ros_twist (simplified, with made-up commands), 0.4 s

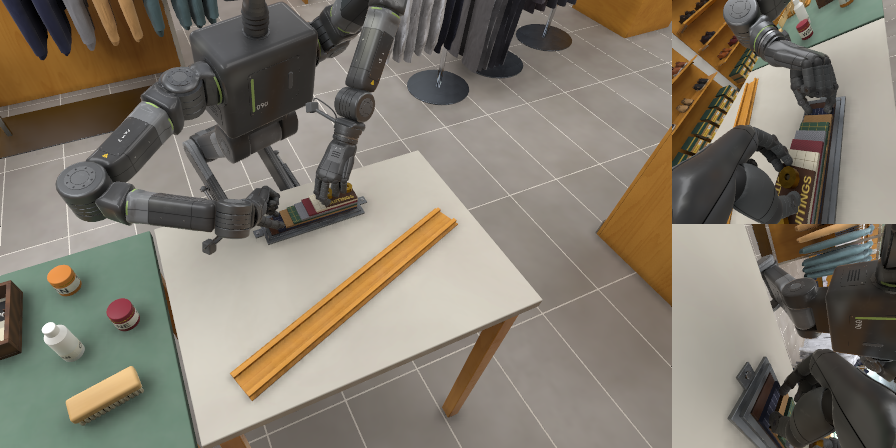R 367 -186 33, 16 60 -78, -96 26 0, 12, tips 14 28 124, 15 66 125, 6 43 73, -9 41 65, -21 39 58. L 407 -53 72, -1 0 -100, -43 90 1, 32, tips 14 -23 124, 24 -70 125, 6 -71 125, -10 -40 66, -21 -39 60. Base. Camera 1026 -527 872, -50 40 -76, 63 78 0

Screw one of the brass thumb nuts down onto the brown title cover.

right_twist: {linear: {x: 0.000, y: 0.000, z: 0.000}, angular: {x: 0.00, y: 0.00, z: 0.00}}
right_gripper: {position: 0.013}
right_thumb: {thumb_x: 0.000, thumb_y: 0.000, thumb_z: 0.000}
right_index: {index_x: 0.000, index_y: 0.000, index_z: 0.000}
right_middle: {middle_x: 0.000, middle_y: 0.000, middle_z: 0.000}
right_ring: {ring_x: 0.000, ring_y: 0.000, ring_z: 0.000}
right_little: {little_x: 0.000, little_y: 0.000, little_z: 0.000}
left_twist: {linear: {x: 0.000, y: -0.001, z: -0.002}, angular: {x: 0.00, y: 0.00, z: 0.00}}
left_gripper: {position: 0.017}
left_thumb: {thumb_x: 0.000, thumb_y: -0.026, thumb_z: 0.000}
left_index: {index_x: 0.000, index_y: 0.012, index_z: 0.000}
left_middle: {middle_x: 0.000, middle_y: 0.014, middle_z: 0.000}
left_ring: {ring_x: 0.000, ring_y: 0.000, ring_z: 0.000}
left_little: {little_x: 0.000, little_y: 0.000, little_z: 0.000}
cmd_vel: {linear: {x: 0.000, y: 0.000}, angular: {z: 0.000}}
